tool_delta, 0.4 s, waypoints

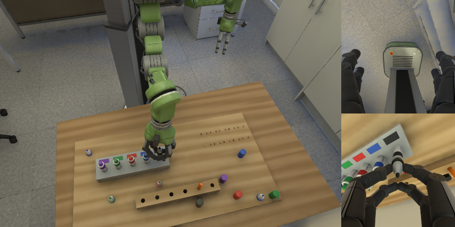R -28 696 290, -7 97 -23, 97 1 -26, 12, tips 18 -14 146, 18 14 146, -18 5 143, -18 -7 143. L 290 752 950, 0 100 0, -26 0 -96, 126, tips 18 74 147, 18 -74 147, -18 -74 147, -18 74 147. Base. Camera 831, 2 84 55, 100 -2 0

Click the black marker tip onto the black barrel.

R507500523500500500488t500513495i500482492m500491496r500509495 L500499500500500500500 B500500500
